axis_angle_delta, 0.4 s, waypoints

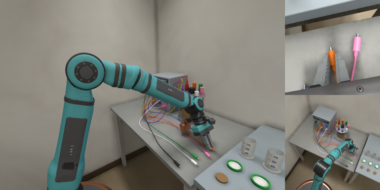R 778 1 767, 17 -47 -87, -94 -35 0, 12. Base. Camera 345 -469 1251, 19 93 -31, 97 -22 -7

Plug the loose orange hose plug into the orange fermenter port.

position: 0.2 0.4 3.7; rotation: 0.96 0.11 -0.27 1.8; gripper: 0.0
base: 0.0 0.0 0.0
